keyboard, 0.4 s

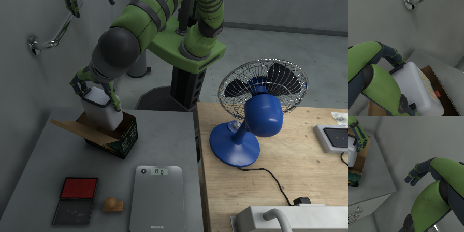R -242 323 702, 0 100 0, -70 0 -72, 118, tips 15 -28 141, 23 110 144, 6 110 144. L -179 458 398, 0 100 0, 92 0 -40, 98, tips 16 13 146, 23 -100 144, 6 -101 144. Camera 703, 7 79 61, 100 -9 0

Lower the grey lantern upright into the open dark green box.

L> f53 x15 thumb -2 0 0 index 0 1 0
